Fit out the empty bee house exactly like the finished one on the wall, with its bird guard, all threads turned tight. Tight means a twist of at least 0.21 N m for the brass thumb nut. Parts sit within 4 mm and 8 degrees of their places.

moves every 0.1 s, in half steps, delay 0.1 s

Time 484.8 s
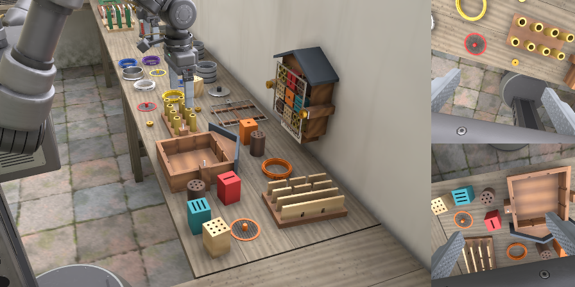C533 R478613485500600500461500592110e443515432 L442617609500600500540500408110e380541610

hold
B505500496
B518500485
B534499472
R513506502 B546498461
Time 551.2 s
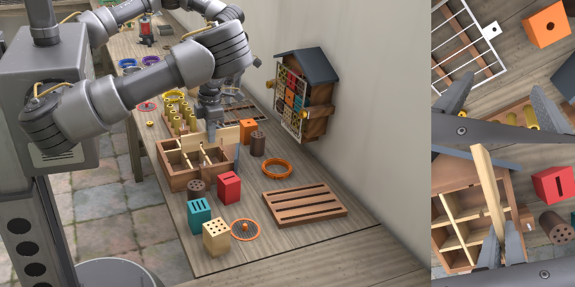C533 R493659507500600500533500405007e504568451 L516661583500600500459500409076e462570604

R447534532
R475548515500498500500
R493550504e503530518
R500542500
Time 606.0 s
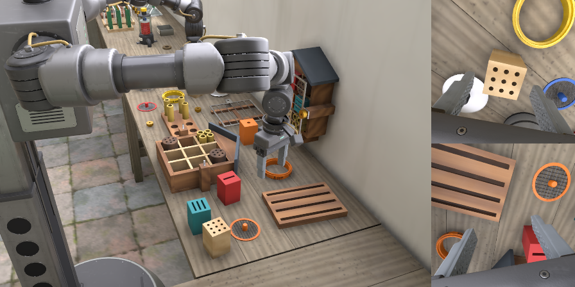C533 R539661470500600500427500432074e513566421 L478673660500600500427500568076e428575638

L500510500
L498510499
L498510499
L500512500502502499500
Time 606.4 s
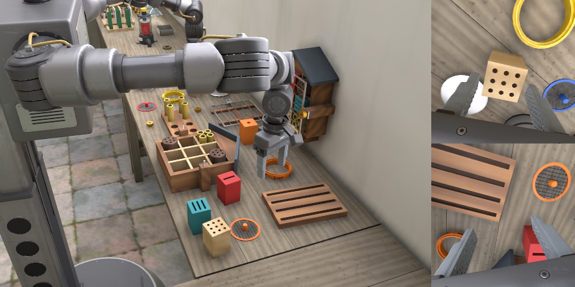C533 R539662470500600500427500432074e513566422 L478675660500600500427500568063e429577638

L501512498
L500510500500500500500
L500510500
L498512499
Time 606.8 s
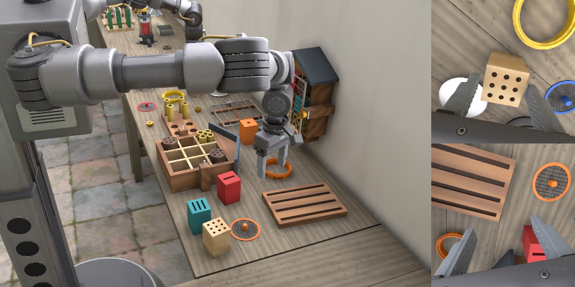C533 R539661470500600500427500432074e513566421 L478678661500600500427500569063e429578638

L498508499
L500502500
hold
hold
L500500500500500500460
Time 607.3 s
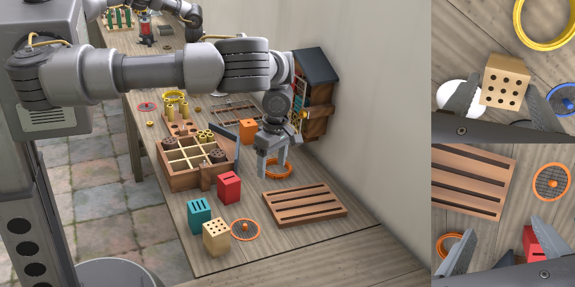C533 R539662470500600500427500432074e513566422 L478679660500600500427500569063e429579637

L500500500500500500460
L500500500500500500460
L500500500500500500460
L500494500500500500490
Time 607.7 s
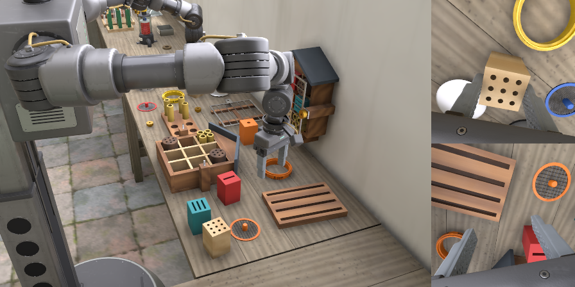C533 R539662470500600500427500432074e513566422 L478679660500600500427500569051e429579637

L500474500500500500490
L500450500500500500490
L499418498
L500396494
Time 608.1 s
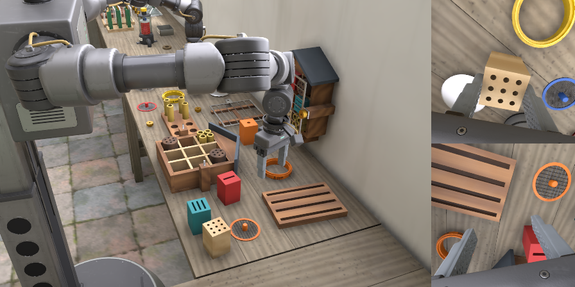C533 R539662470500600500427500432074e513566422 L478669661500600500427500569051e427573639

L499390483500502500500
L498402464500504500500e475444505
L500436431500508500500e475460505
L498470401499510502500e487480502
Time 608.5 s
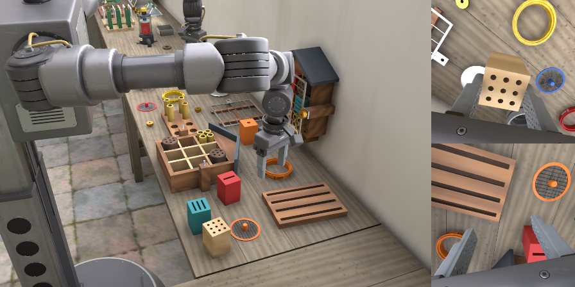C533 R539662470500600500427500432074e513566422 L478650653501600501430500571051e421562640

L499490387499512502500e496492501
L500498383499512502500e507498498
L500502383498512499500e517496493
L500502383498512499500e527486487
